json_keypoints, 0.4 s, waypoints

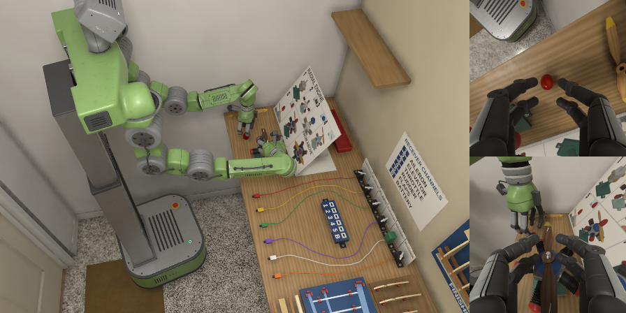R 575 -144 969, 20 86 -47, 97 -23 0, 25, tips 18 -20 147, 18 21 147, -18 21 147, -18 -21 147. L 551 16 878, 0 0 -100, 68 74 0, 30, tips 18 23 146, 18 -24 146, -18 -23 146, -18 23 146. Base. Camera 51 -987 2195, 24 54 -81, 91 -41 -1
{"right": {"points": [550.4, -246.6, 1025.6, 553.0, -138.4, 969.1, 596.9, -148.8, 969.2], "thumb": [18.4, -20.3, 146.8], "index": [18.4, 20.8, 146.7], "middle": [-18.4, 20.8, 146.7], "ring": [-18.4, -20.8, 146.7]}, "left": {"points": [550.5, 15.4, 998.2, 568.0, 34.1, 878.3, 533.9, -3.0, 878.2], "thumb": [18.2, 22.8, 146.4], "index": [18.4, -23.5, 146.1], "middle": [-18.4, -23.2, 146.2], "ring": [-18.4, 23.3, 146.1]}, "base": [0.0, 0.0, 0.000]}

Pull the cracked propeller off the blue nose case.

{"right": {"points": [550.5, -246.8, 1025.4, 560.4, -140.1, 969.2, 589.7, -147.1, 969.2], "thumb": [18.4, -12.3, 146.8], "index": [18.4, 12.9, 146.7], "middle": [-18.4, 16.3, 146.8], "ring": [-18.4, -16.2, 146.8]}, "left": {"points": [550.5, 15.4, 998.2, 568.1, 34.1, 878.3, 533.9, -3.1, 878.1], "thumb": [18.0, 23.2, 146.4], "middle": [-18.4, -23.1, 146.2], "ring": [-18.4, 23.4, 146.1]}}
